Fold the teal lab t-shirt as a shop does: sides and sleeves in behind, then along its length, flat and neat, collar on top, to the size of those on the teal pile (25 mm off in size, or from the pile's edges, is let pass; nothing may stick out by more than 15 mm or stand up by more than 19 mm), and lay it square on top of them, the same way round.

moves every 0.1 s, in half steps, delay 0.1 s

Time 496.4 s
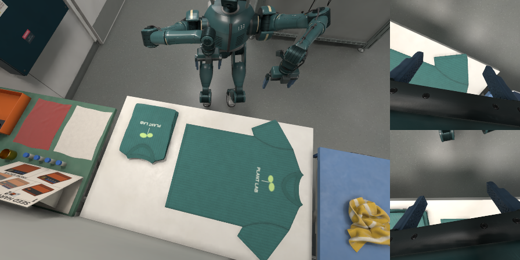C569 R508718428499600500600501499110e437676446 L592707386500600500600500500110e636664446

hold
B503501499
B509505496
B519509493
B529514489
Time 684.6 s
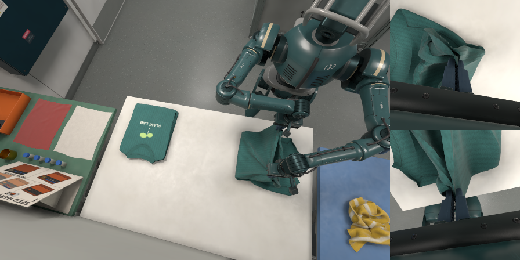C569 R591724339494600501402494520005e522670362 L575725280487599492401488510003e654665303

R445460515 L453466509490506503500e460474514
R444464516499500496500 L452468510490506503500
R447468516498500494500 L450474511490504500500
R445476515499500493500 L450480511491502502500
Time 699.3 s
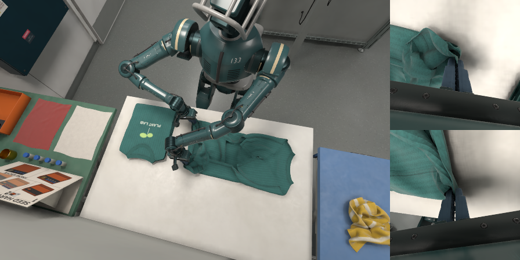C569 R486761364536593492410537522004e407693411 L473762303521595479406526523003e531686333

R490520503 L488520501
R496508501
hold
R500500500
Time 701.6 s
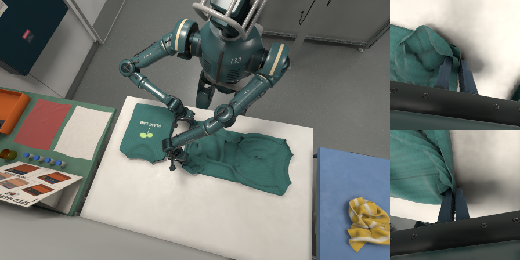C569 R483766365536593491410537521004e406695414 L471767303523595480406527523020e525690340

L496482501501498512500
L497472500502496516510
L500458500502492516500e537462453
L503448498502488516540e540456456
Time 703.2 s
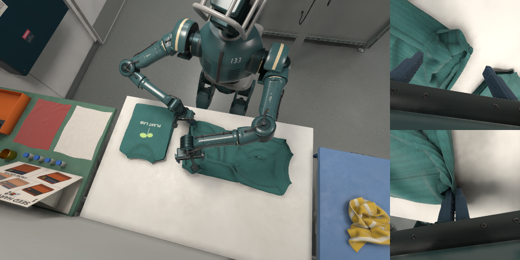C569 R483766365536593491410537521004e406694414 L483738301497599490401496489110e558670316

hold
hold
L502504499500492500460
L500506497501484502460
L502506496500480503460
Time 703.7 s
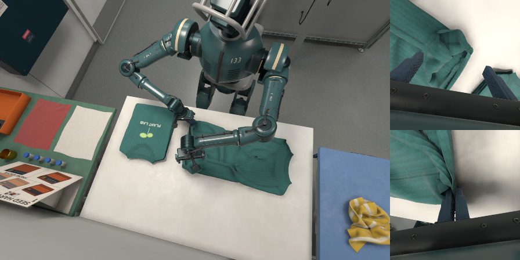C569 R483766365536593491410537521004e406694414 L483739301498599490401496487105e558670316

L502506496500478503460
L503508495500476503460
L502510493501472502467
L502510493502470503500
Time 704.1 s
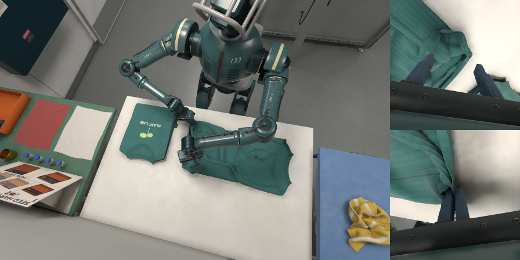C569 R483766365536593491410537521004e406694414 L484740300497599490404495471069e559671316

L503508495501470504500
L505510493501468504500
L505512493500466503500
L504512492500466503500
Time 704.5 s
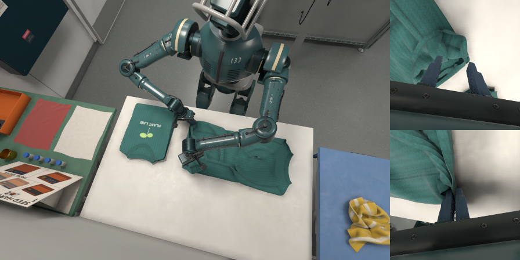C569 R483766365536593491410537521004e406694414 L485742299497599490413493450045e559673316

L504510492501464504500e502498499
L504510492501464504500
L504510492501462504500
L504512492501462504500
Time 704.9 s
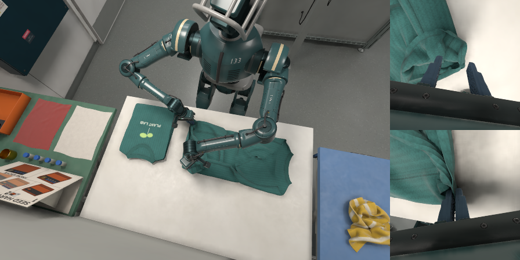C569 R483766365536593491410537521004e406695414 L485745297497599489432491427045e560673316

L504514492501462504500
L504514492502462503500
L504512492502462503500
L504512492501462504500
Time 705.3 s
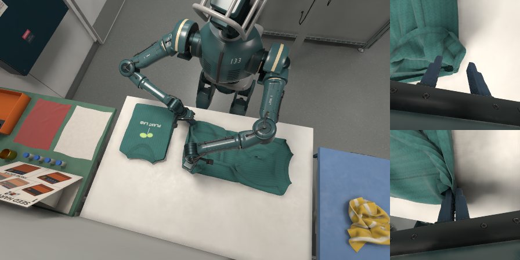C569 R483766365536593491410537521004e406695414 L486747296497599490452490413045e560675315

L504512492500462503500
L505512493500464503500
L505510493501464504500
L504510492501464504500e503502500
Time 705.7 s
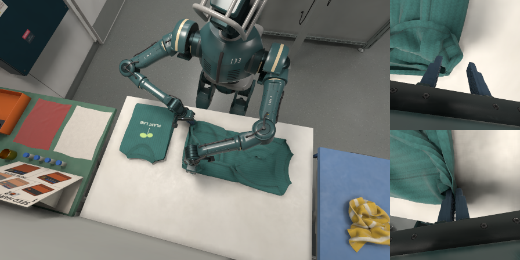C569 R483766365536593491410537521004e406695414 L487750294498599490478489403045e560677316

L504512492501466504500e500500500
L502512493501468504500
L503510495500468503500
L503508495501470502500
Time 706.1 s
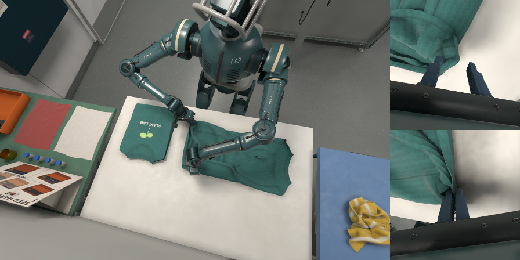C569 R483766365536593491410538521004e406695414 L488752293497599490504490401045e560678316

L503508495501472502500
L502508493501474504500
L502508493500476503500
L503508495500480503500
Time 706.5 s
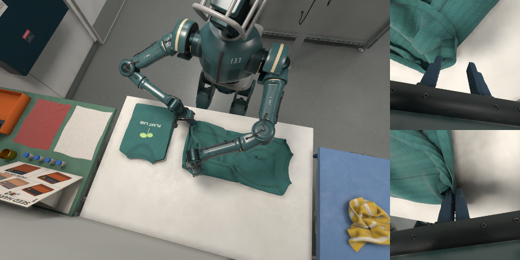C569 R483766365536593491410537521004e406695414 L489754291498599490525491404045e560679316

L502506499501484502500
L502504499501490502500
L500502500500496500500
L500500500
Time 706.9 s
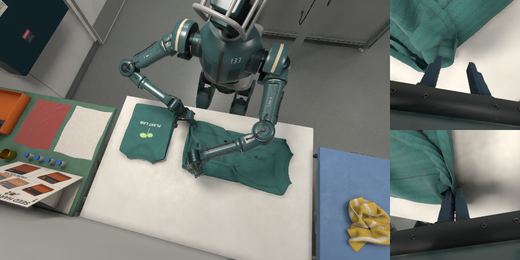C569 R483766365536593491410537521004e406695414 L489755291498599490536492407045e561680316

hold
L500500500500500500496
L500506500503500500500
L500514500504498499500
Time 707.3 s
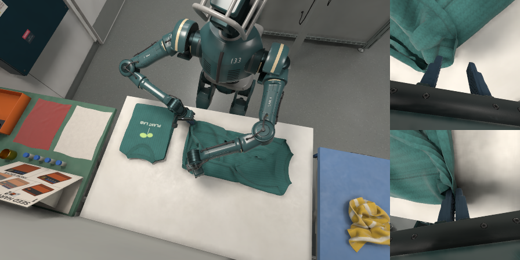C569 R483766365536593491410537521004e406695414 L489755291498599490537491407042e560680316

L501522502504498499500
L501524502504498499500
L501526502506496498500
L501528502507496499500
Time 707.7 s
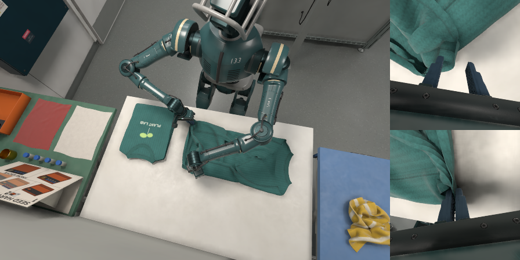C569 R483766365536593491410537521004e406695414 L489759291498600493538494408041e559683316

L501528502507496499500
L501526502506496498500
L500522503504498499500
L500518503504498499500
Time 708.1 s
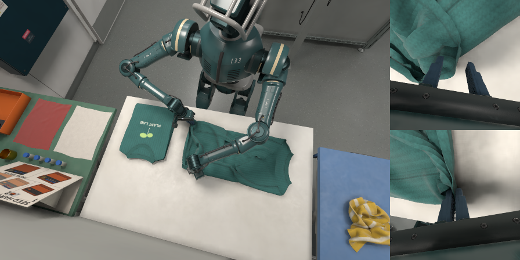C569 R483766365536593491410537521004e406695414 L490765291500600498541498409041e557687318

L500510500
hold
hold
L500500500500500500494
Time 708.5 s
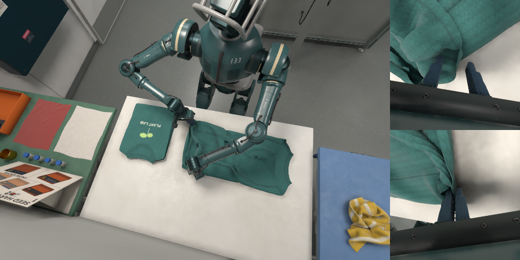C569 R483766365536593491410537521004e406695414 L490767292500600500542500409041e556689319

hold
hold
hold
L500500500500500500494
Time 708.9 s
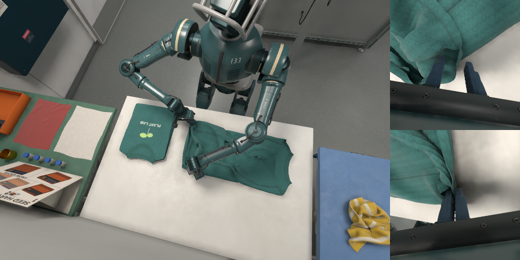C569 R483766365536593491410537521004e406695414 L490767292500600500542500409035e556689319

hold
L500500500500500500494
hold
L500500500500500500494
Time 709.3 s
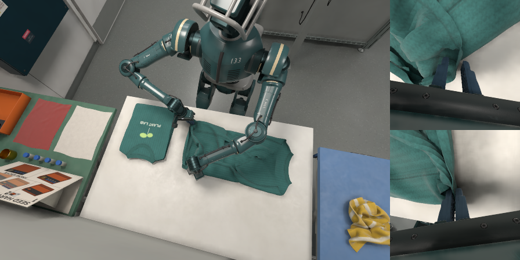C569 R483766365536593491410537521004e406695414 L490767292500600500542500409023e556689319

hold
L500500500500500500494
hold
L500500500500500500496
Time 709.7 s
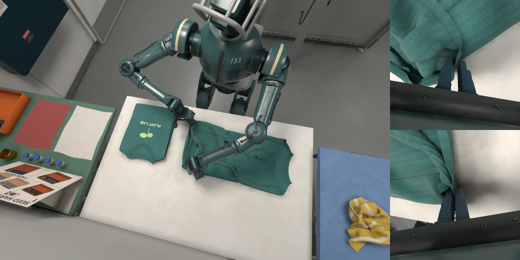C569 R483766365536593491410537521004e406695414 L489767292500600500542500409011e556689319

hold
L500500500500500500495
hold
hold
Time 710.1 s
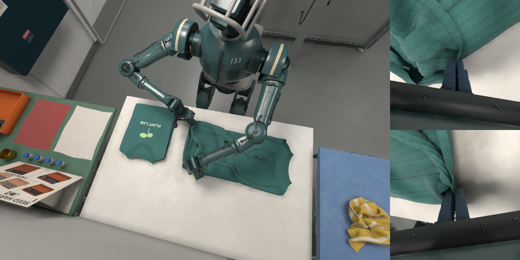C569 R483766365536593491410537521004e406695414 L490767292500600500542500409002e556689319

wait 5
L500498500e500494500
L499488498498504501500e499486496
L496478498498506501500
L498468497497510500500
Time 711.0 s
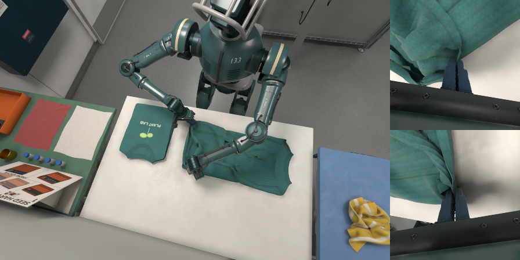C569 R483766365536593491410537521004e406695414 L489765291500600499540499408002e556687318

L496464498496512501500
L495460497496512501500
L495462497497510500500
L495466497497510500500
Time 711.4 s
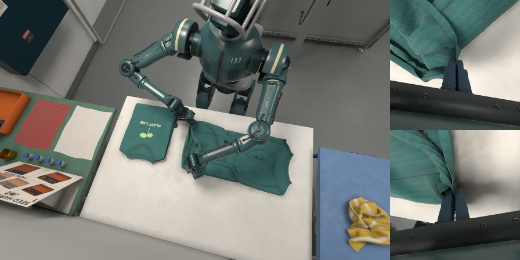C569 R483766365536593491410537521004e406695414 L488757291499600496532497405002e557682317

L496472498497508500500
L499484498
L499494498498502501500
hold
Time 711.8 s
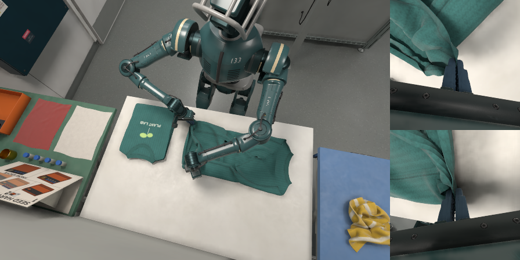C569 R483766365536593491410537521004e406695414 L488753290499600495529496404002e557680317

hold
hold
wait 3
R504484499500500503500 L496488498497504500500
R507468499499502506500 L492474493494508499500
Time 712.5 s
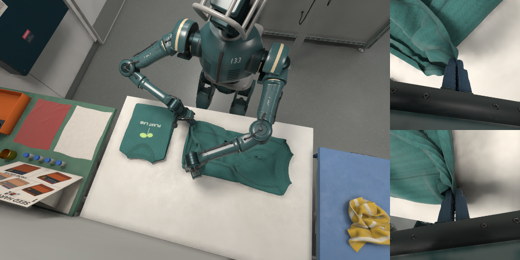C569 R483766365536593491410537522004e406695414 L488753290499600495528495404002e558680317

R512456499499502506500 L488464491493510501500
R512454499501500507500 L488462491493510501500
R513450497501500507500 L490458490491510502500e499468498
R516448498499500508500 L491456489491512502500
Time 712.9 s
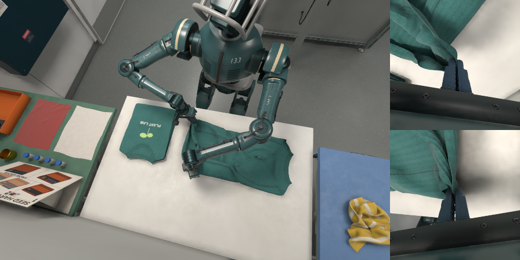C569 R486755365531595491408532522004e407691409 L485745288497599489521490403002e557675316

R518446496499502508500 L491454489490512500500
R519444495499502508500 L491454489492512499500
R520440497499500508500e512468457 L490448487492512499500
R523440497499500508500 L493446488490514500500
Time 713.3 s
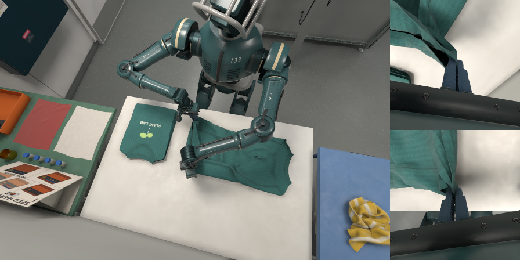C569 R489745364525596489406527523004e408687404 L483736286496599484513484402002e557671316

R525440496499500508500 L494446489490514500500
R523438494499500508500 L497444487490512500500
R526438495499502508500 L497444487492512499500
R526438495499502508500 L497442487490512497500e501466504
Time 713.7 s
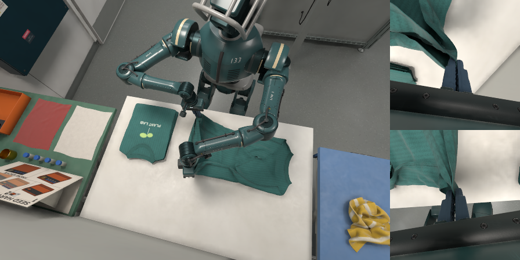C569 R494731363518598488405521523004e413678392 L482723283494597476503477403002e558664316

R529438495499500508500 L497442487489512499500e501464504
R529440495499500508500 L500442487489512499500e505468503
R531442494501500507500 L505444486492510499500e508470504
R532442493501500507500 L506444485492510499500
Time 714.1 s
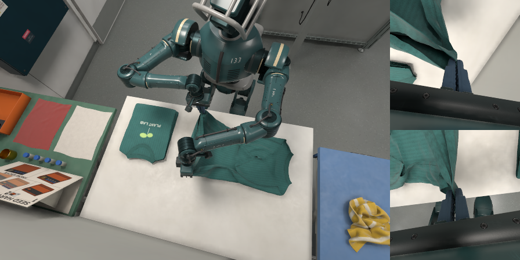C569 R500719362513598487404516523004e418672385 L482712281493595471495470405002e558659317

R532444493499500508500 L508444484492510499500
R533446494499500508500 L509444485492510499500
R533448494501500507500 L510446487492508499500
R533450494499500506500 L510450487493508498500
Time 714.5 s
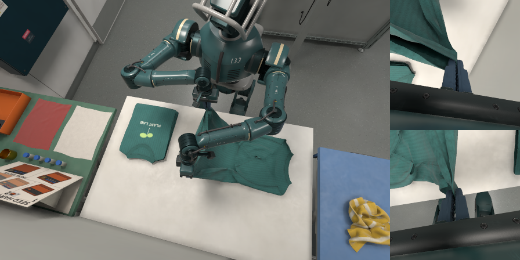C569 R507706360507599487403510523004e430660375 L484699277491593465488464407002e561652318

R532452493499502506500 L512450486493508498500
R531456494499500506500 L513452487493508498500
R531458494499500506500 L513454490493508498500
R529462495498500504500 L513458490493506498500e509476505
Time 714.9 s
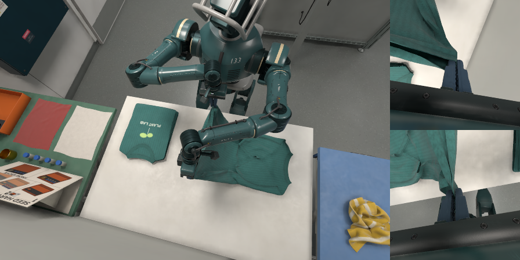C569 R514697358503599486403506523004e439652371 L486689274491592461482460410002e563648319

R526466495498500504500 L513462490494506499500e508476504
R522470496498500504500 L511466491
R515480496500500503500 L508480494497504500500
hold
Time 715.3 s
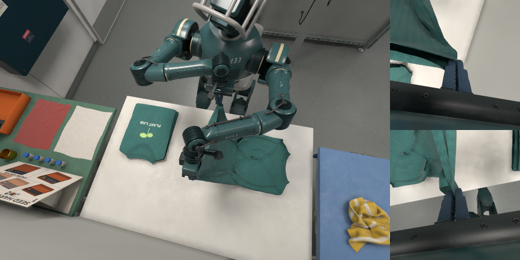C569 R519690357500599485403504523004e445647370 L489682273490591459479458412002e565644320

hold
hold
hold
hold
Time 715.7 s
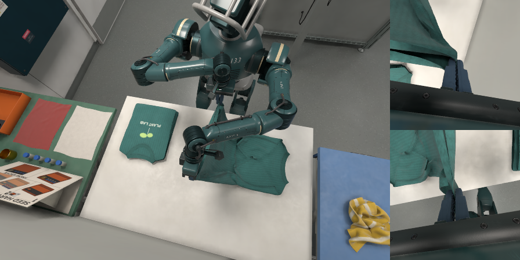C569 R519690357500599486403504523004e445647370 L489682272490591459479458412002e565644319

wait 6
R501500502 L502500499
R506500501 L507500499 B501498499
R513500500 L514500499500498500500 B502496498
R517500499500498500500 L520498497 B503493496
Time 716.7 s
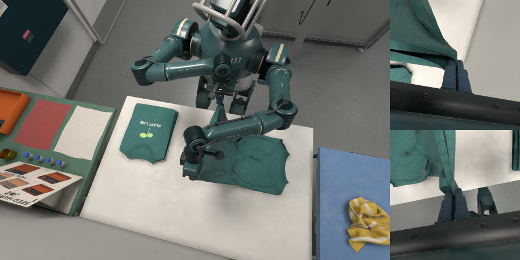C569 R519690357500599486403504523004e445647369 L489682273490591459479458412002e565644319

R522500498 L528498496500498500500 B503491495
R527500499500498500500 L535500496500498500500 B504490494
R533500500500498500500 L539500495 B505489494
R536500497500496500500 L543500494500498500500 B505487493
